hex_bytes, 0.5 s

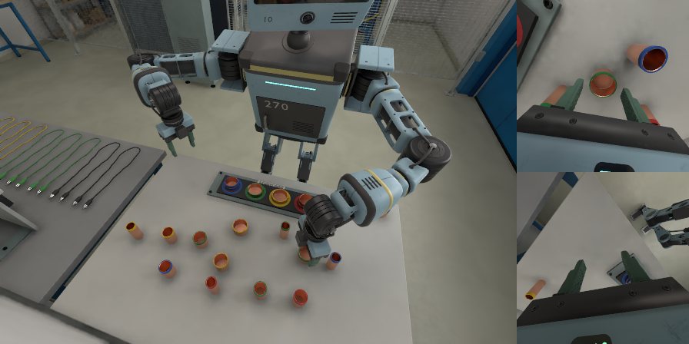R -276 579 622, 0 100 1, 73 -1 68, 65. L 145 677 278, -1 100 0, 20 0 -98, 69. Base. Camera 727, 0 75 66, 100 0 0

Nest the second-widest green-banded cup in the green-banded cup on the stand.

800800800800800800689800801897800800800609800800800
